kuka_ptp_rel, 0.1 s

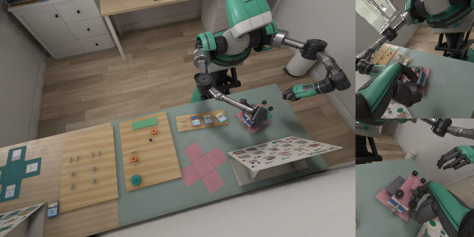R joints 106 21 -77 56 121 -95 -74, 579 -56 123, 0 0 -100, -41 91 0, 25, tips 15 26 125, 24 66 126, 7 66 126, -10 40 66, -21 39 60. L joints 116 34 -83 63 132 -104 -78, 541 144 197, 0 0 -100, 49 87 0, 34, tips 15 -22 124, 23 -71 126, 7 -71 125, -10 -40 66, -22 -39 59. Torso joints 173. Base. Camera 887 -566 1021, -43 8 -90, 25 97 -4

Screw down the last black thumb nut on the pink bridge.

R: PTP_REL {A1 0.26, A2 -0.79, A3 -0.11, A4 -1.20, A5 -0.32, A6 -1.21, A7 -1.40}
R: GRIP(19.7)
R: SET_index({index_x 0.0, index_y 1.6, index_z 0.1})
R: SET_middle({middle_x -0.2, middle_y 1.6, middle_z 0.1})
L: PTP_REL {A1 0.06, A2 -0.07, A3 0.00, A4 0.12, A5 0.00, A6 0.07, A7 0.17}
